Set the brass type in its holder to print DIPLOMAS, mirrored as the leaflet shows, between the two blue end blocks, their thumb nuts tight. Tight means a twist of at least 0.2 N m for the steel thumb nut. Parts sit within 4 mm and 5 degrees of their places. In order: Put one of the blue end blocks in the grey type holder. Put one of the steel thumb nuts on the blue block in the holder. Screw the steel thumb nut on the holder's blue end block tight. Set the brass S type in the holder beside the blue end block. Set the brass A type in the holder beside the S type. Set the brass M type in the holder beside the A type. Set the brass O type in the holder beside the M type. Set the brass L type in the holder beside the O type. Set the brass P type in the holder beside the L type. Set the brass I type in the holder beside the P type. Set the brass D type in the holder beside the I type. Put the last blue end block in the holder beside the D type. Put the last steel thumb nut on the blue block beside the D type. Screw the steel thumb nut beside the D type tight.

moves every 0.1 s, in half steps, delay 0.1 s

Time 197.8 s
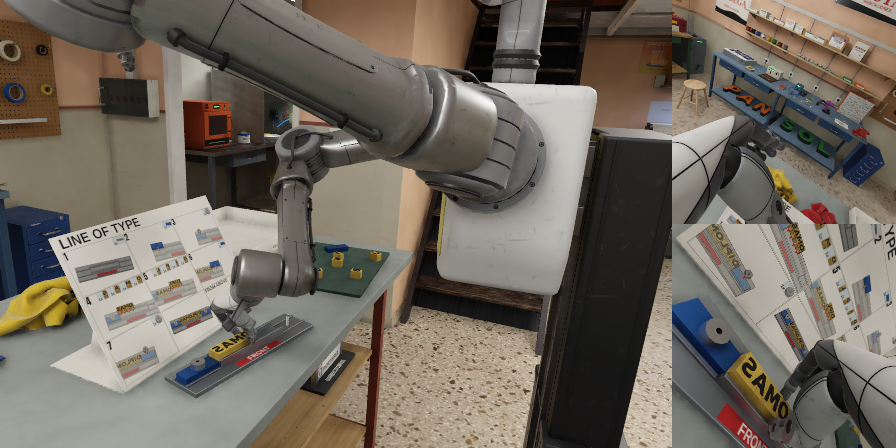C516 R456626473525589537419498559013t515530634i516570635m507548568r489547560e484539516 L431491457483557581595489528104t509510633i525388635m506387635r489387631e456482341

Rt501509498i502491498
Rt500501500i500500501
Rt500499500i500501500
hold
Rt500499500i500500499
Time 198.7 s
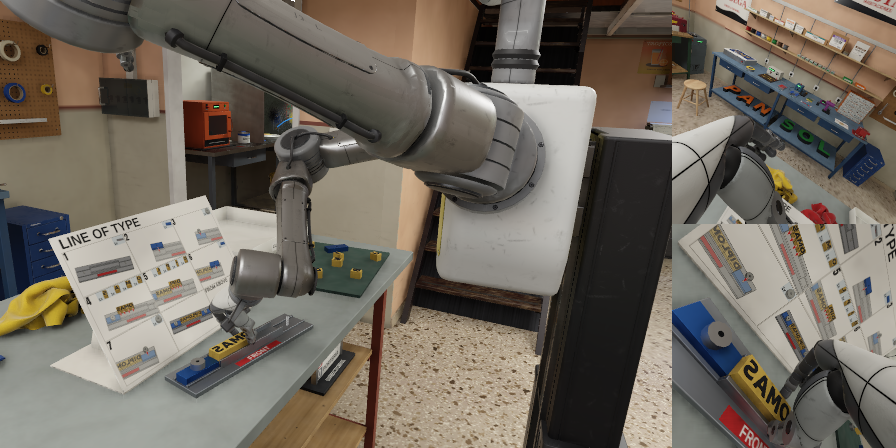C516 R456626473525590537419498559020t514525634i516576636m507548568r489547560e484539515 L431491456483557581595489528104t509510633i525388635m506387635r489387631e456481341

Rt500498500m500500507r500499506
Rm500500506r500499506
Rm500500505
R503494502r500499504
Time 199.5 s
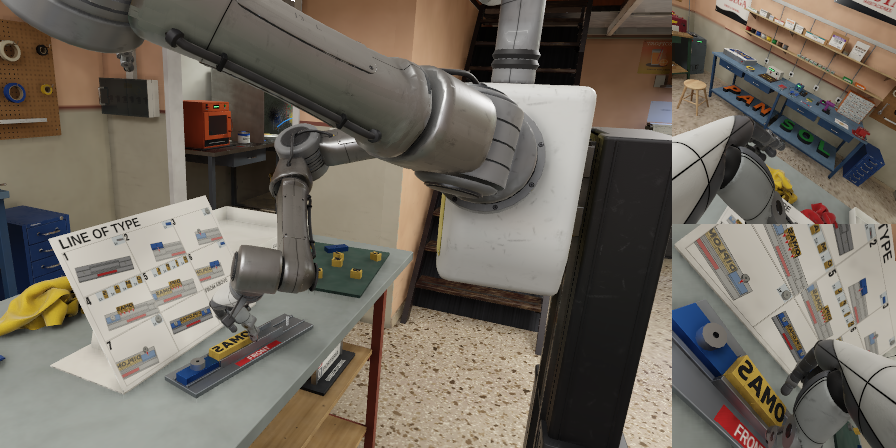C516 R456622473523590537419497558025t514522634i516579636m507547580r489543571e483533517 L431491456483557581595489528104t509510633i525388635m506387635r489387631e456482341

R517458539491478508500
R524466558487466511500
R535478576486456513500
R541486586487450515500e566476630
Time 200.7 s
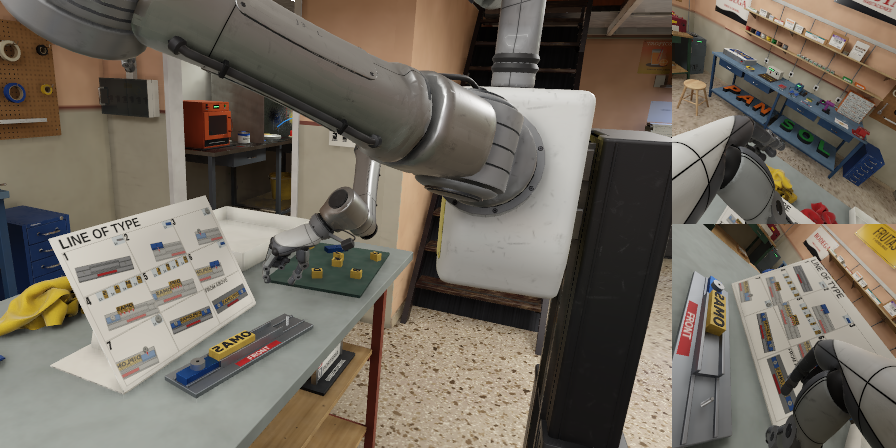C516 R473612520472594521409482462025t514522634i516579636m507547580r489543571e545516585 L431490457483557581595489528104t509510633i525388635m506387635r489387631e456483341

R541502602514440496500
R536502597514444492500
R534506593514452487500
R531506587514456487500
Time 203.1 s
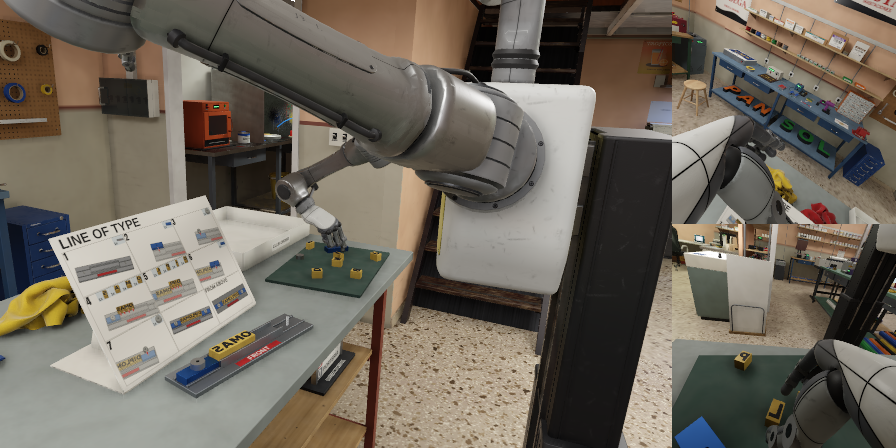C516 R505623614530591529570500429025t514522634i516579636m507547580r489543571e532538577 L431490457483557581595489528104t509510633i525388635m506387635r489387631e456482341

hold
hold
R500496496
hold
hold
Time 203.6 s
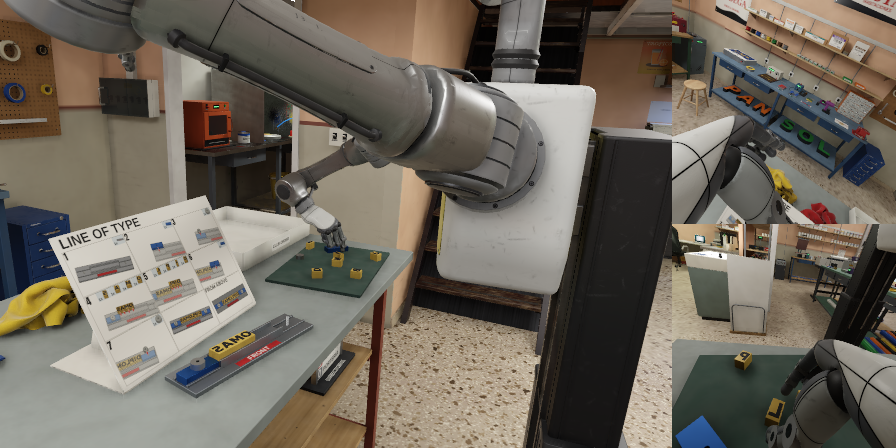C516 R505623614530591529570500429025t514522634i516579636m507547580r489543571e531538577 L431491457483557581595489528104t509510633i525388635m506387635r489387631e456482341

R507500495
R515504495
R516512496
R514518496
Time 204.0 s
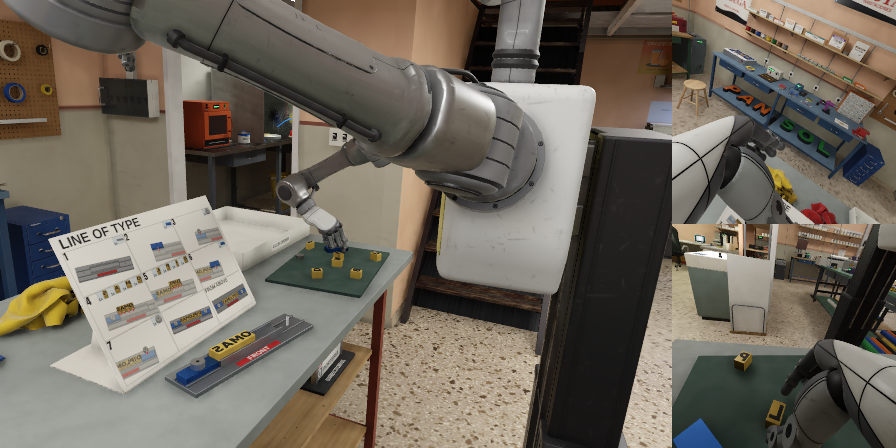C516 R507625614530591529570500429025t514522634i516579636m507547580r489543571e533538578 L431490457483557581595489528104t509510633i525388635m506387635r489387631e456482341

R507520495
R505516496
R502510497
R502502497
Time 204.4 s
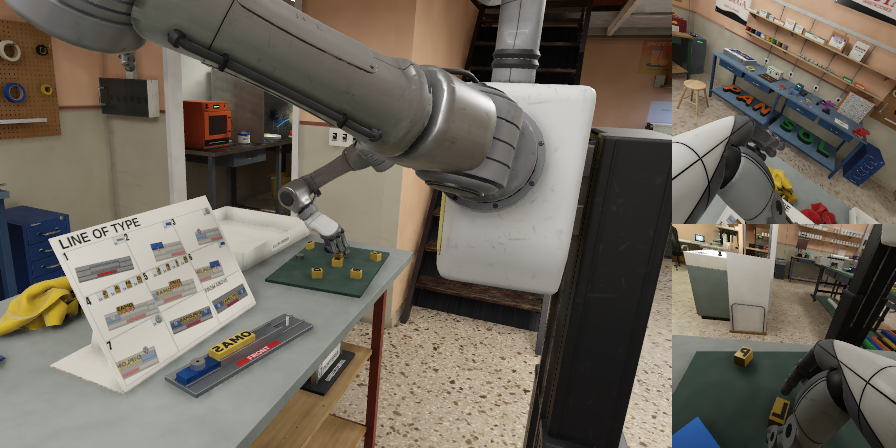C516 R508629614530591529570500429025t514522634i516579636m507547580r489543571e533541577 L431491457483557580595489528104t509510633i525388635m506387635r489387631e456482341

hold
hold
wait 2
Rt500504500i500496500
Rt501507500i500494500
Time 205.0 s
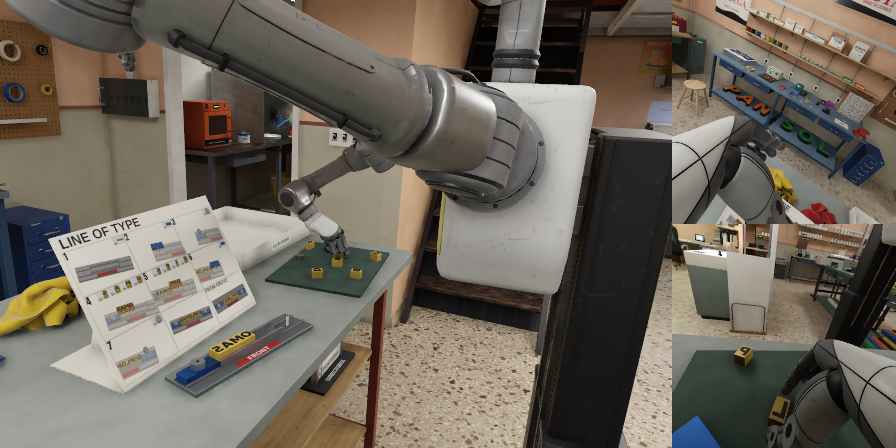C516 R508629613530591529570500429024t514523634i516579636m507547580r489543571e533541577 L431490457483557581595489528104t509510633i525388635m506387635r489387631e456482341

Rt501505500i500494500
Rt501504500i500494500
Rt500501500i500498500
Rt500509498i501491498m500500499r500500499
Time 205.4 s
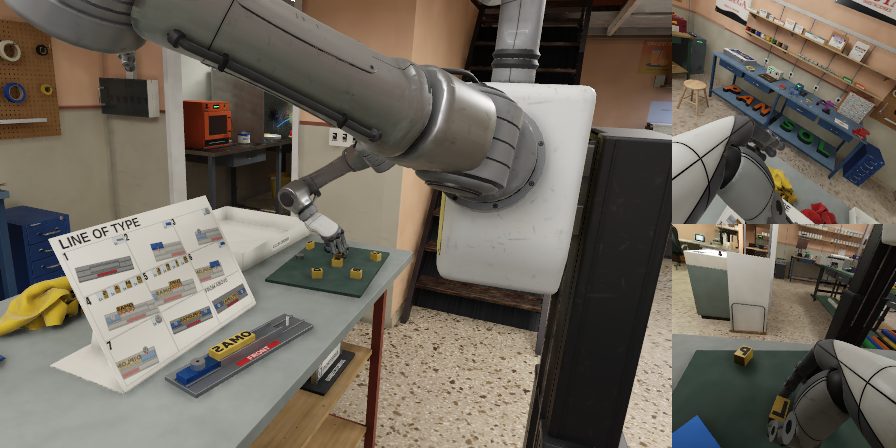C516 R508629613530591529570500429016t515528634i516572636m507547580r489543571e533541577 L431491457483557581595489528104t509510633i525388635m506387635r489387631e456482341

Rt502521494i503480493m500500496r500500497
Rt503531489i505471488
R502492497t503528490m500500497r500500497
R502482497t503529489i504472489m500500497r500500497
R502468497t503529490m500500497r500500497
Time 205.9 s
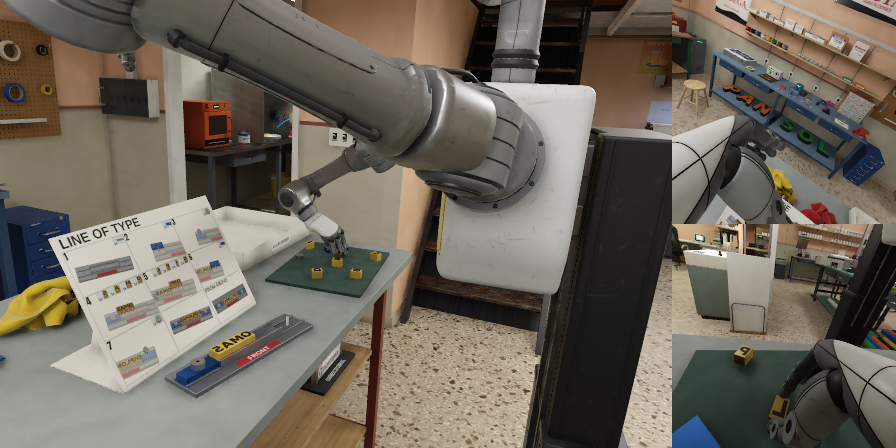C516 R508628614530591529570500429012t515530634i518570635m507547576r489543568e533540577 L431491457483557580595489528104t509510633i525388635m506387635r489387631e456482341

R501454494501502503500t503528490m500500497r500500497
R498446483502508508500t503526491i505475491m500500497r500501497
R494446471505514515500t502524492i504477492m500500497r500501497
R490454453508524526500t502522493i504478493m500500497r500501497
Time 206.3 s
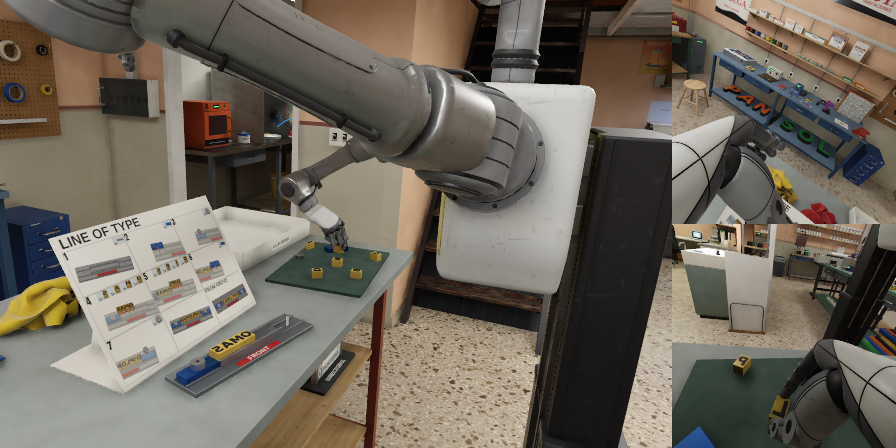C516 R507619612527592530567504426012t515530634i517570635m507547572r489544564e540529582 L431491457483557581595489528104t509510633i525388635m506387635r489387631e456482341

R483466433510534535500t502521494i502479493m500500497
R480478422507542543500t502521494m500501498r500501498
R478484414504546546500t502520494i503480493m500501498
R475484412499550546500t501519494i503481494r500502499e580466514
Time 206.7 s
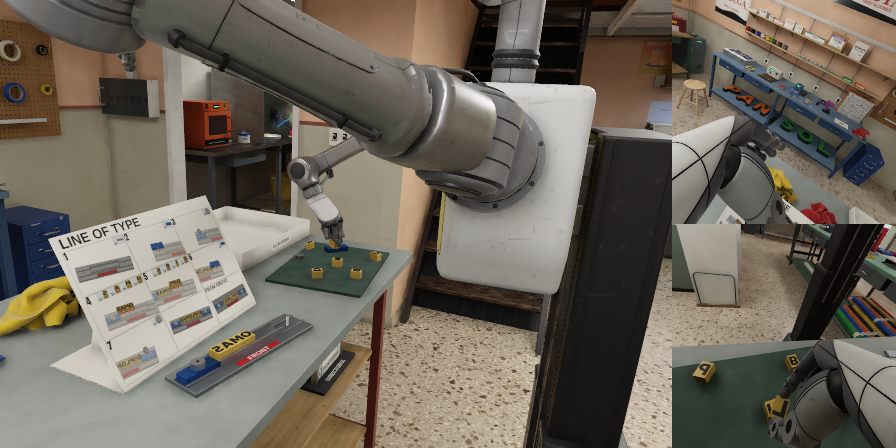C516 R503614598510594532544524413013t515530634i516570635m507548568r489545561e557519588 L431490457483557581595489528104t509510633i525388635m506387635r489387631e456482341

R474486409496552546500t502518495i503482495
R472488408492552546500t501518495i502482494
R473488406488552544500t501518495
R472490408485552542500t501518495
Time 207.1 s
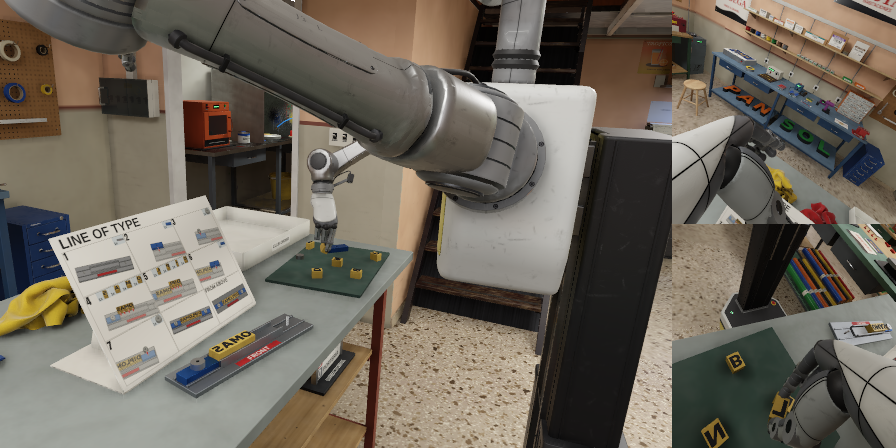C516 R496612579491595530501530405013t515530634i516571635m507548567r489547560e572514590 L431491457483557581595489528104t509510633i525388635m506387635r489387631e456482341

R473492406482552540500t501518495
R473494406478552538500t501518495i503483495
R471494405476554534500t501518495
R469496409473552531500t501518495
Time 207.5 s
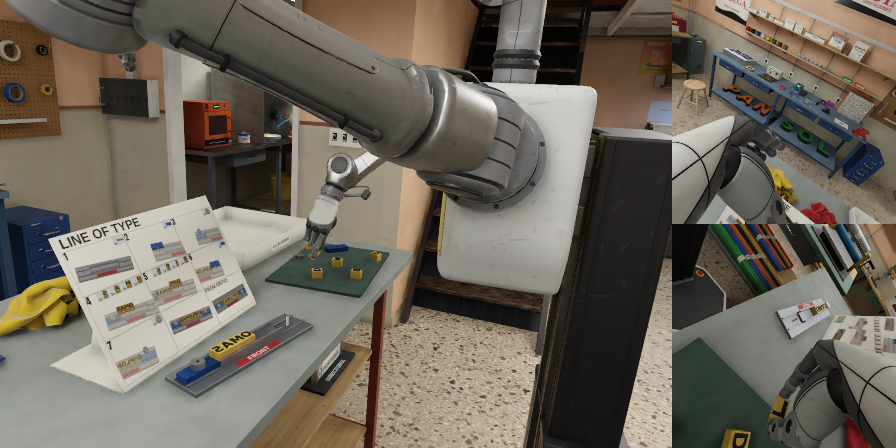C516 R490610560476594524459513410013t515530634i516570635m507548567r489547560e580514590 L431490457483557581595489528104t509510633i525388635m506387635r489387631e456482341

R469498409472550528500t501518495
R470498407470550524500t501518495e443490499
R468496403466550522500t501518495e425498498
R467500405465552517500t501518495e426528497
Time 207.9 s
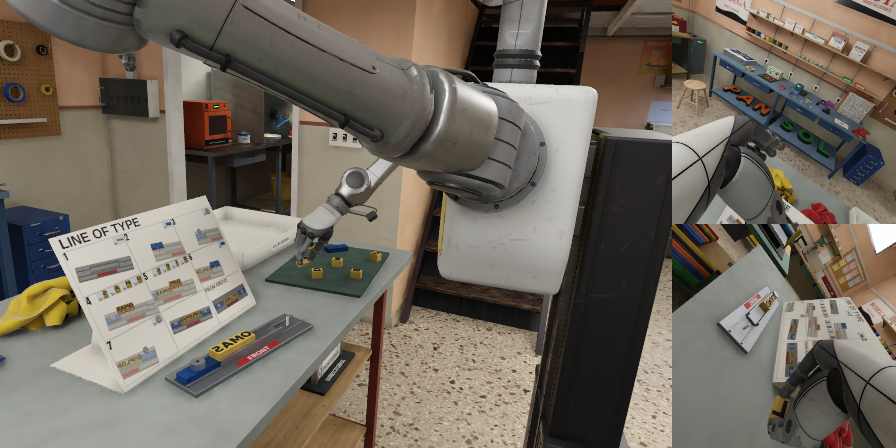C516 R483610541467593515428485432013t515530634i517570635m507548567r489547560e570513590 L431491457483557580595489528104t509510633i525388635m506387635r489387631e456482341

R469504406464554511500t501518495
R470506407463554509500t501518495
R470504407462554506500t501518495
R469506409461552503500t501518495e418588474
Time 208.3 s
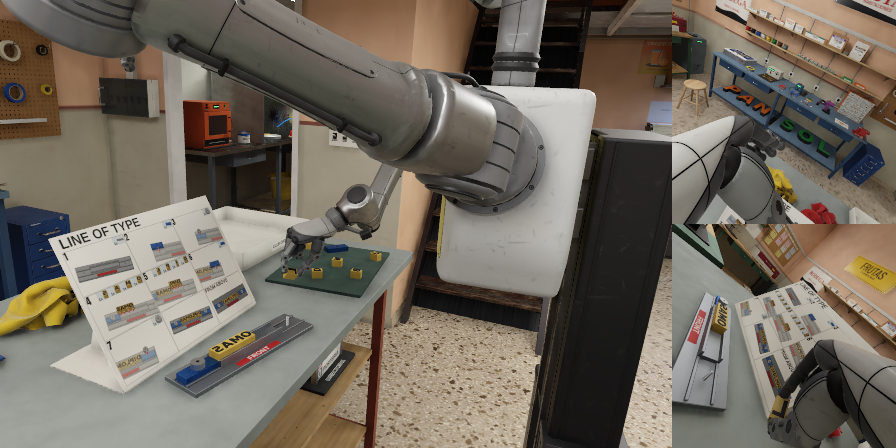C516 R476610521464593503411466470013t515530634i517570635m507548567r489547560e556526588 L431490457483557581595489528104t509510633i525388635m506387635r489387631e456482341

R469508409460552498500t501518495e414588465
R468510410458552492500t501518495e418592455
R468512410459550488500t501518495e418590446
R467512412461550484500t501518495e419584440
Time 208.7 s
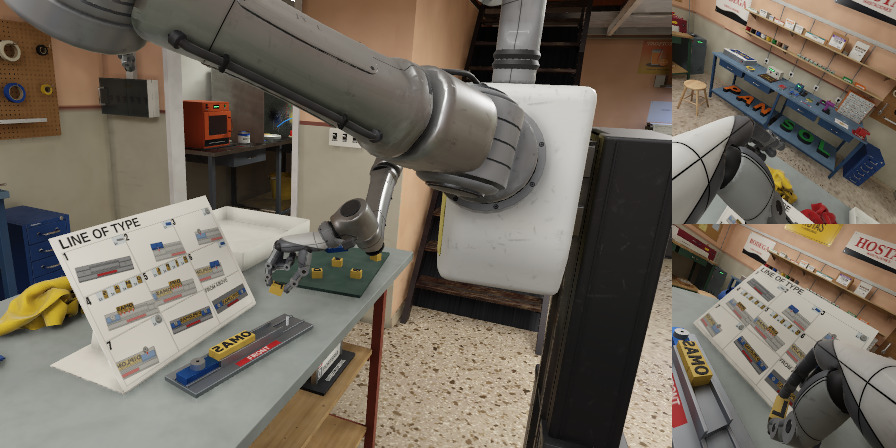C516 R469612502467593487406469515013t515530634i517570635m507548567r489547560e540544579 L431491457483557580595489528104t509510633i525388635m506387635r489387631e456482341

R469512413463548481500t501518495e424576436
R473514422465542480500t501518495e435564437
R479518437472534481500t501518495e450550446
R485518454478526485500t501518495e466538459
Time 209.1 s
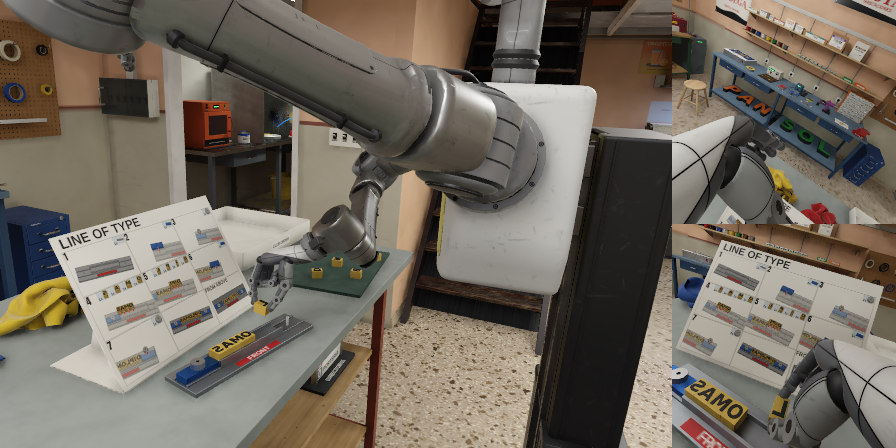C516 R463615485473592471414491550013t515530634i517570635m507548567r489547560e527557567 L431491457483557581595489528104t509510633i525388635m506387635r489387631e456482341

R493514473489514491500t501518495
R500510488495506497500t501518495
Rt501518495
R502500501t501518495
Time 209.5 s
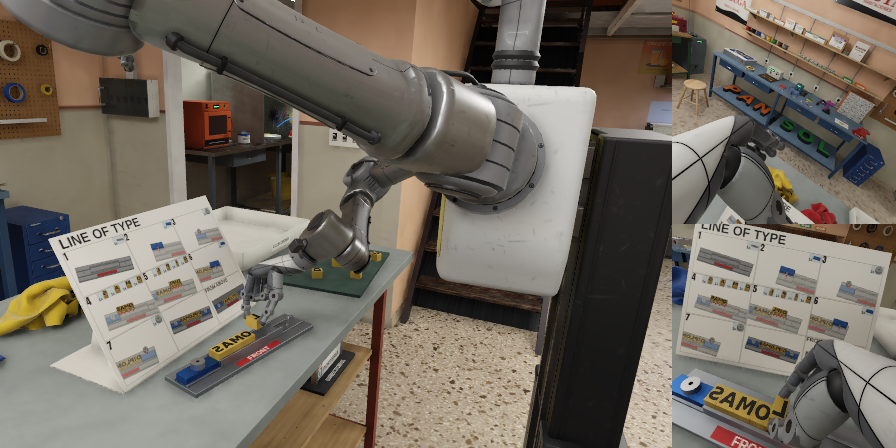C516 R462619480476591466419500559013t515530634i517570635m507548567r489547560e525561563 L431491457483557581595489528104t509510633i525388635m506387635r489387631e456482341

Rt501518495
Rt501518495
Rt501518495
Rt501518495
R503498502t501518495
Rt501518495
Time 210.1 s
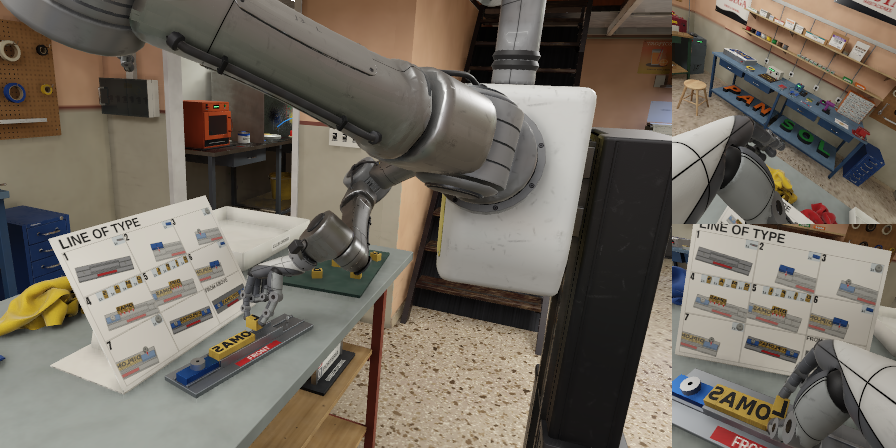C516 R461619480476591466419500559013t515530634i517570635m507548567r489547560e525561564 L431491457483557581595489528104t509510633i525388635m506387635r489387631e456482341

Rt501518495
Rt501518495
Rt501518495
Rt501518495
R502502501500502500500t501518495
R501508503t501518495
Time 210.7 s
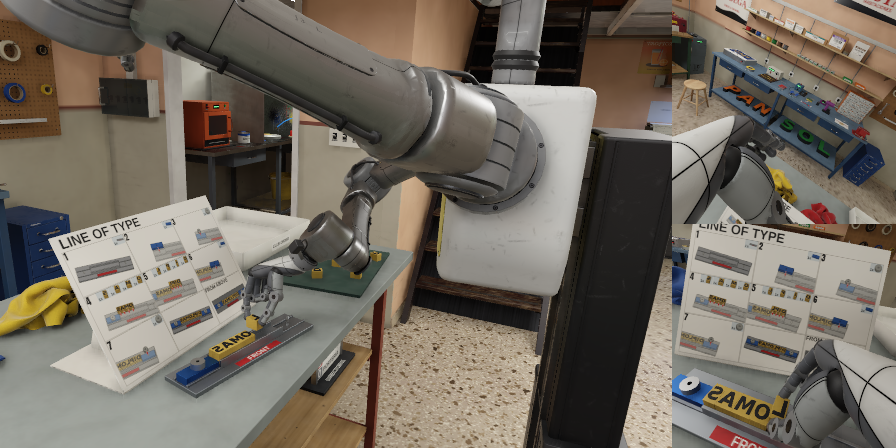C516 R461619480476591467419500559013t515530634i517570635m507548567r489547560e525561564 L431491457483557581595489528104t509510633i525388635m506387635r489387631e456482341

R501516503503502499500t501518495
R502522501t501518495
R503524499t501518495
R503522499t501518495e502508497
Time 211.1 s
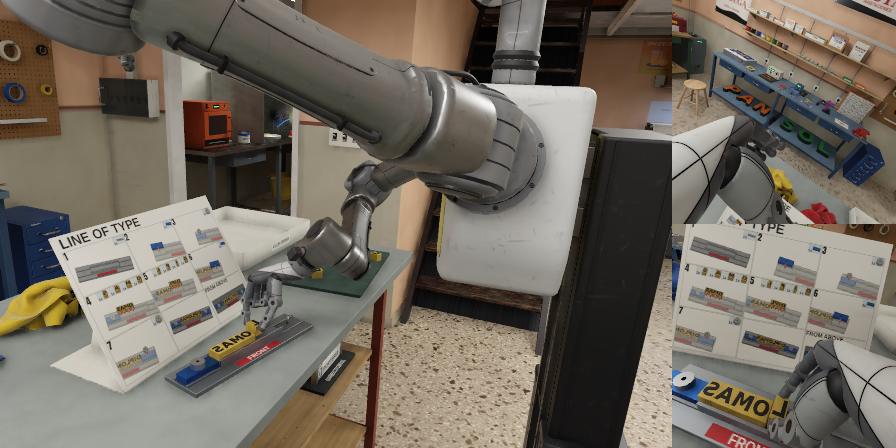C516 R461624480476592468420500560013t515530634i517570635m507548567r489547560e526564562 L431491457483557581595489528104t509510633i525388635m506387635r489387631e456482341

R501516498t501518495e499504495
R499508497t501518495e496502495
R499504497t501518495
R499500497t501518495
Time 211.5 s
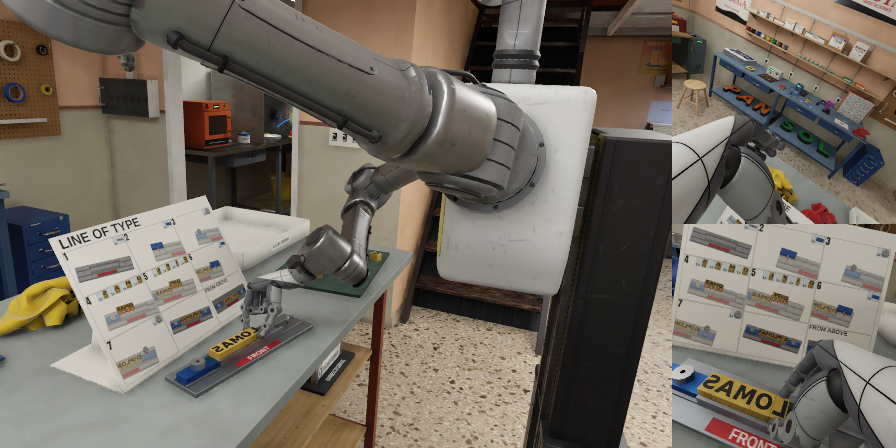C516 R461626480476592468420500560013t515530634i517570635m507548567r489547560e525565561 L431491457483557581595489528104t509510633i525388635m506387635r489387631e456482341

Rt502518495
Rt502518495
Rt502518495
Rt502518495
R499500497t501516496i502485496
Rt501507499i501494499
Rt500499500i500501500
R501500498
Ri500501500
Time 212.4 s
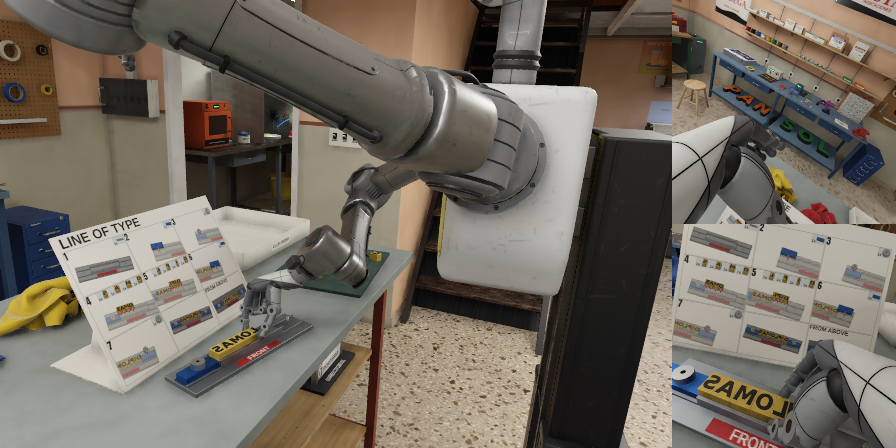C516 R461626480476592468420500560015t515528634i516572636m507548567r489547560e525565561 L431490457483557581595489528104t509510633i525388635m506387635r489387631e456482341

Rt500499500
Rt500498500i500502500
Rt499494500i500506500m500499503r500499502
Ri500506500m500499506r500498506
